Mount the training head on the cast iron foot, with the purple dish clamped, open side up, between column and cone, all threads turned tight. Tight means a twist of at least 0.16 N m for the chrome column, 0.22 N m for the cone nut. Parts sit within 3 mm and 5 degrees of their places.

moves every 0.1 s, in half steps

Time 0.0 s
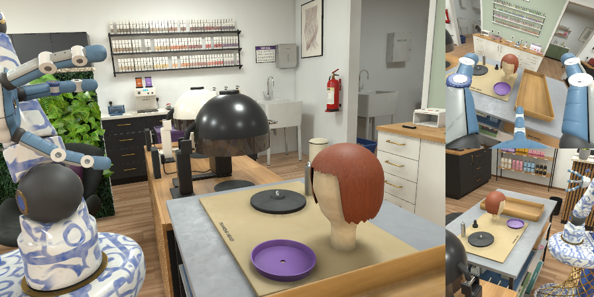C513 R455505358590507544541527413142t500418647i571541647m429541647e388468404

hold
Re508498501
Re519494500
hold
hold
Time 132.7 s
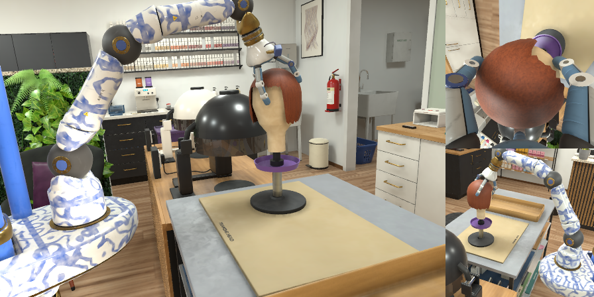C513 R537512488538591518408536513133t500428647i560533648m428541646e436476462

R500502500500504500500m503499501
R500502500500504500500t500501500i501501499
R500504500498504499500t500501500m503499501
hold
R500498500500502500500i499501500
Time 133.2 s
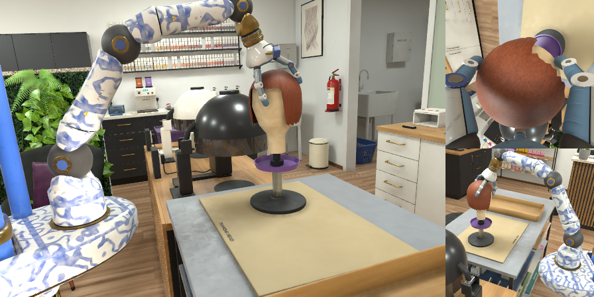C513 R537512489539591516408537516137t500427647i563535647m427543645e436476462

hold
hold
R500504500500502500500i499500500m499500500
R501508498500504500500t500499500i500499500m498502499
R501508496500504500500t500498500i502500500m497502498
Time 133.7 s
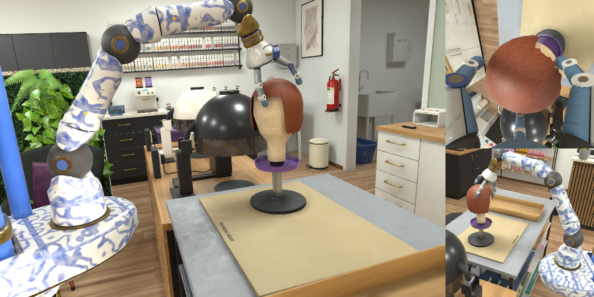C513 R537513488539591515409536518135t500428647i562536647m429542646e435476463

R501508498500504500500t500497500m497502498
R500510500500504500500t500497500i503501500m497502498
R499510502500504500500t500497500i503501500m497502498
R499514502500504500500t500490497i511507497m493504495
R500516500t500489496i512508496m494503495
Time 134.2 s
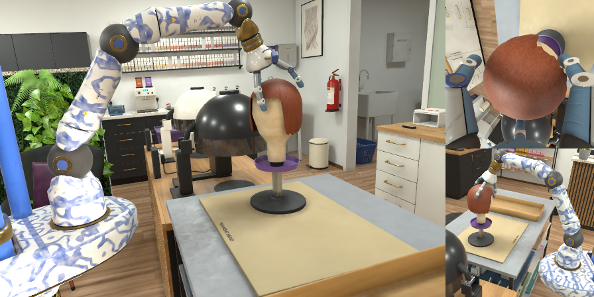C513 R537516488540591514409536521142t500421647i569538646m424545643e434475463

R500514500i508506497m497501498
R500514500m500499500
Ri500501500m502498502
Rt500499500m503498503
Rm503498502
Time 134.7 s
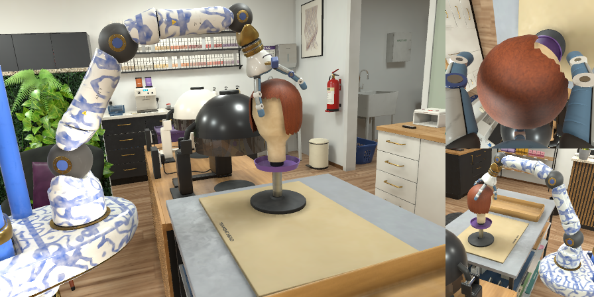C513 R537519488540591514409536522142t500412643i577544643m422545642e434475463

R500500500
R498498499t500498498i501501498m499500499
R494488498t500492495i506504495m493504495
R489472496t500491494i508505493m491505493
R481456494t500493495m494504494
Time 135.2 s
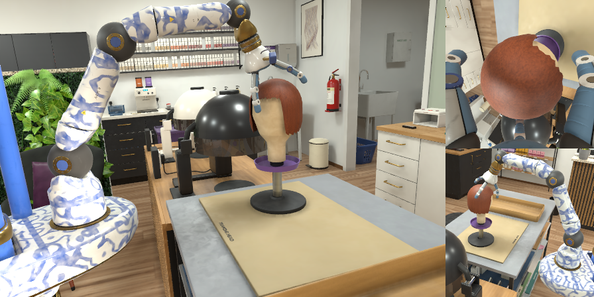C513 R535515488540591514409536522142t500404638i582548639m417548638e433474463

R473446491501502498500m497502497
R462442488502502494500
R452444486503500490500
R445444488504498487500
R442450490505500485500
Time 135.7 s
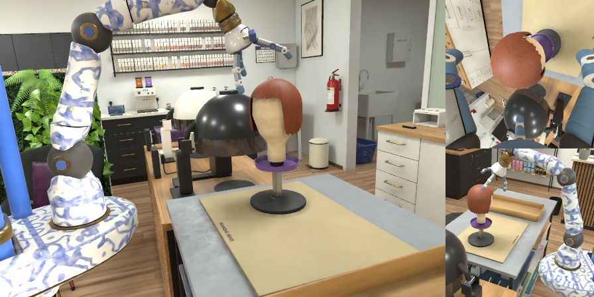C513 R523499485548586516413544523142t500402636i585549636m415549636e419468461

R451460490504500487500
R465470493503500490500
R483484494
hold
hold
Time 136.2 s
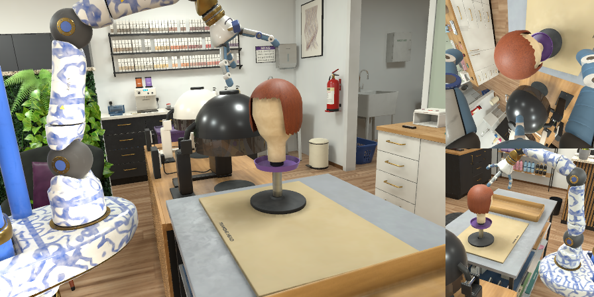C513 R517494483553583518416549524142t500402636i585549636m415549636e407465460

hold
hold
hold
hold
hold
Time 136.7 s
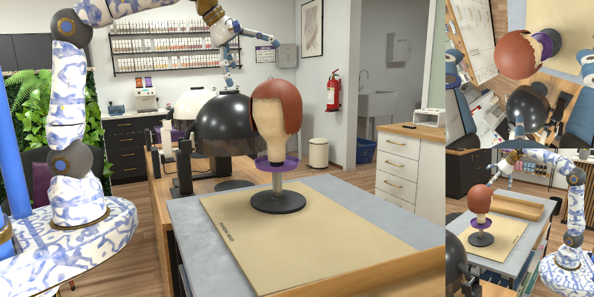C513 R517494483553583518416548524142t500402636i585549636m415549636e407465460

hold
hold
hold
hold
hold
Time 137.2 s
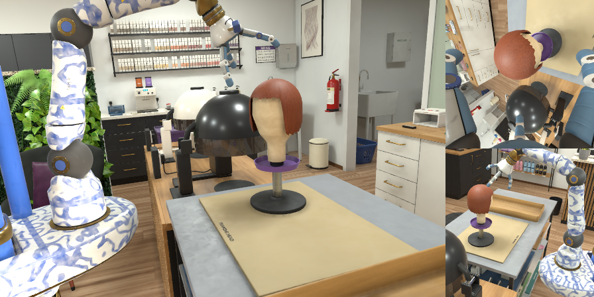C513 R517494483553583518416548524142t500402636i585549636m415549636e407465460

done
